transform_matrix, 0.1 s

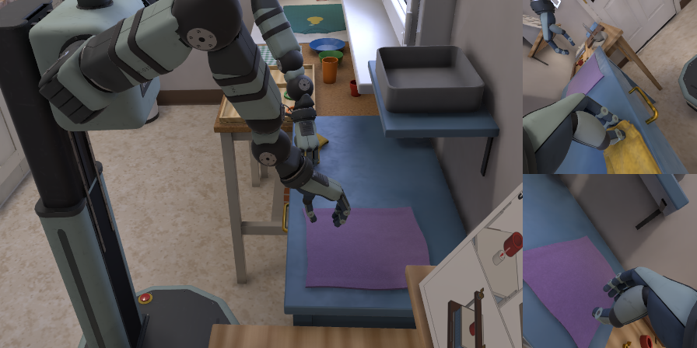R 480 -201 895, 1 0 -100, 100 5 1, 30, tips 12 18 104, 18 61 105, 3 61 106, -11 61 102. L 454 132 797, -1 0 -100, -17 99 0, 2, tips 13 -24 105, 21 -37 104, 3 -39 106, -11 -38 102. Base. Camera 409 -991 1537, -5 83 -56, 100 2 -6
right matrix: -0.052 0.999 0.007 0.480 0.999 0.052 -0.005 -0.201 -0.005 0.007 -1.000 0.895; gripper: 0.030; thumb: 0.012 0.018 0.104; index: 0.018 0.061 0.105; middle: 0.003 0.061 0.106; ring: -0.011 0.061 0.102
left matrix: -0.985 -0.172 -0.007 0.454 -0.172 0.985 0.003 0.132 0.007 0.004 -1.000 0.797; gripper: 0.002; thumb: 0.013 -0.024 0.105; index: 0.021 -0.037 0.104; middle: 0.003 -0.039 0.106; ring: -0.011 -0.038 0.102
base: 0.000 0.000 0.000

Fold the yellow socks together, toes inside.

right ring: -0.011 0.060 0.102
left matrix: -0.987 -0.163 -0.005 0.455 -0.163 0.986 -0.023 0.143 0.008 -0.022 -1.000 0.812; gripper: 0.000; thumb: 0.014 -0.044 0.099; index: 0.017 -0.030 0.101; middle: 0.004 -0.033 0.102
